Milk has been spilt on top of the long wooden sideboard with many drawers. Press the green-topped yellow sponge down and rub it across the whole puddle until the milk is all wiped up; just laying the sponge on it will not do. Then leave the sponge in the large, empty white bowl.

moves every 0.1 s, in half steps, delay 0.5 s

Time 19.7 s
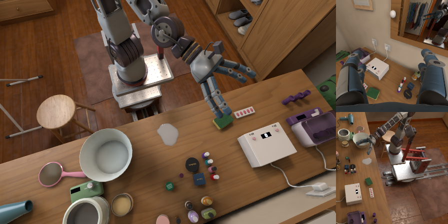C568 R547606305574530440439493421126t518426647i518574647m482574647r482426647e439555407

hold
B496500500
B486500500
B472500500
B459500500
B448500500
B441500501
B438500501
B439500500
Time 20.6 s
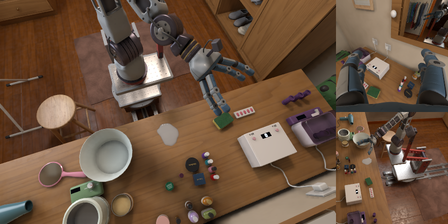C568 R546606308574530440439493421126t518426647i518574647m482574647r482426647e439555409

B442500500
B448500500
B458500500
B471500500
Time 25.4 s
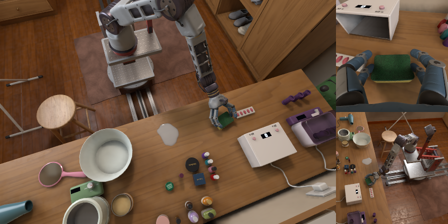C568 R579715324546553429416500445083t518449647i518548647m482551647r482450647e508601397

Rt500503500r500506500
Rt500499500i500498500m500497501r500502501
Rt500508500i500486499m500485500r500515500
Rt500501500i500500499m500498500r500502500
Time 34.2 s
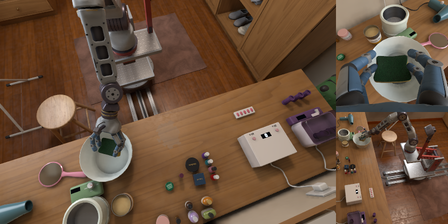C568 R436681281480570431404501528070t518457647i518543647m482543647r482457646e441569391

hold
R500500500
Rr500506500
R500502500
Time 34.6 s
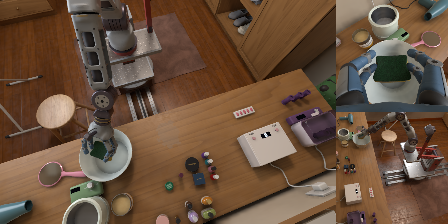C568 R429681277475572435407500536070t518457647i518543647m482543647r482456646e440572387

R499510497
R498524496506500499500
R497544493512500496500
R498560492516500494500
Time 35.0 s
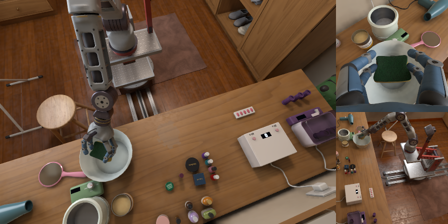C568 R429681277474572436407500537070t518457647i518543647m482543647r482456646e439572387

R498572492520500492500
R497578493520500492500r500506500
R497582493516500494500
R498580496509500497500
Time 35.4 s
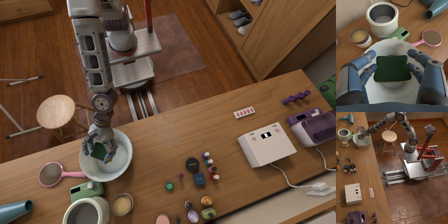C568 R429685276475574438407499537070t518457647i518543647m482543647r482457647e439573385

R498566499
R500546500t500497500i500503500m500497500r500503500
R500532500t500494500i500506500m500501500r500499500
R500524500t500491500i500509500m500506500r500494501
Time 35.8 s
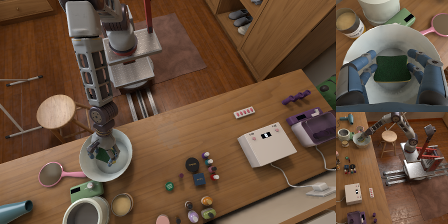C568 R428701275479583448407500537070t518457647i518543647m482543647r482457647e438580376

Rt500490500i500511500m500510500r500490501
R500504500t500489500i500512500m500513500r500487500
Rt500489500i500512500m500515500r500485499
Rt500490500i500511500m500514500r500486499
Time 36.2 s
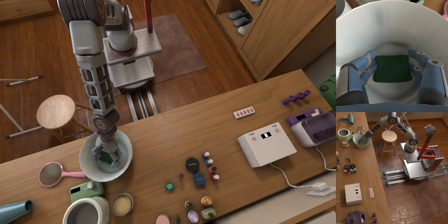C568 R428714275480585451407499537075t518454647i518545647m482545647r482455647e438589367

Rt500493500m500507500r500493500
R500494500m500501500
R500482500r500501500
R502460501
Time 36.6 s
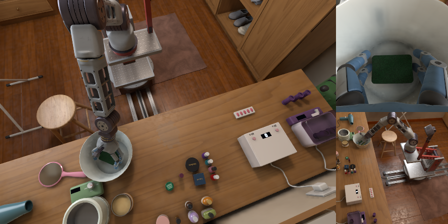C568 R428716275480585451407499537099t518443647i518557647m482557647r482443647e438590367

R502432504
R504412508497500501500
R506402513492500502500
R505412518487500506500
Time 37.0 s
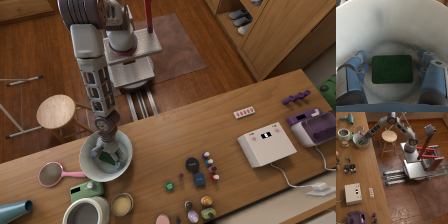C568 R428715275480585451407499537116t518434647i518566647m482567647r482433647e438590367

R505432518483500508500
R507452519481500507500
R509456523480500508500
R511456527477500509500
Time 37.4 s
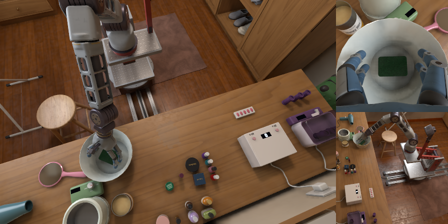C568 R429700276480584449407500537116t518434647i518566647m482566647r482434647e438582374

R512454532477500509500
R514458533478500507500
R513466528485500505500
R508480517493500503500
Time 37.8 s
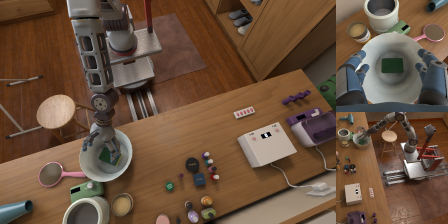C568 R430685280476575439407500537116t518434647i518566647m482566647r482434647e439573385

R502492508
hold
R500500500
hold
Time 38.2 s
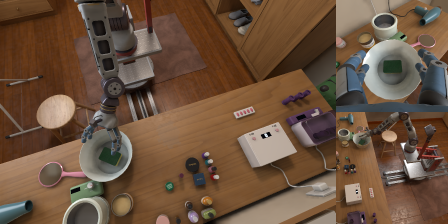C568 R433676286472563428407500537116t518434647i518566647m482566647r482434647e441567395

hold
hold
hold
hold
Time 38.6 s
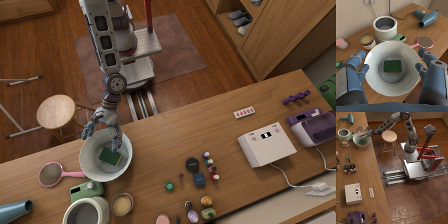C568 R433674288471562427407500537116t518434647i518566647m482566647r482434647e442566398

hold
hold
hold
hold
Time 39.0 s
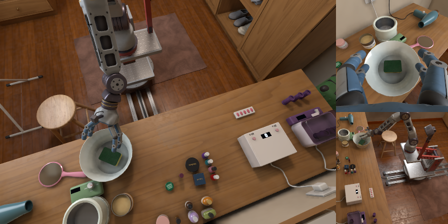C568 R433674287471562427407500537116t518434647i518566647m482566647r482434647e442566398

hold
hold
hold
hold
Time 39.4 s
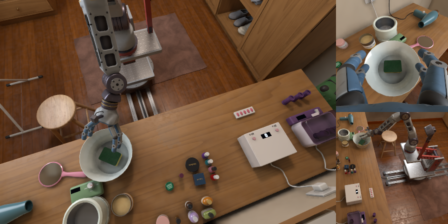C568 R433674287471562427407500537116t518434647i518566647m482566647r482434647e442566398

hold
hold
hold
hold
